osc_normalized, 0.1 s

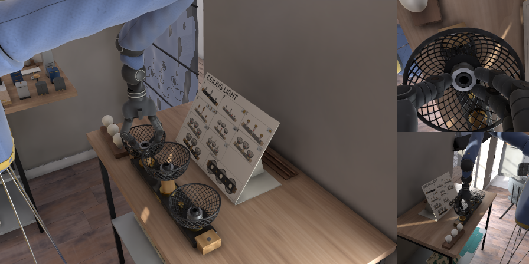R 561 -55 116, 1 -4 -100, 95 -32 2, 32, tips 0 -28 176, 15 27 178, -15 26 178. Base. Camera 179 -1085 877, 42 72 -55, 86 -51 -2

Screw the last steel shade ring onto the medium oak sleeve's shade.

[-0.005, 0.001, 0.008, 0.000, 0.000, 0.000, 0.77, 0.000, 0.000, 0.000, 0.000, 0.000, 0.000, 0.000, 0.000, 0.000, 0.000, 0.000, 0.000]
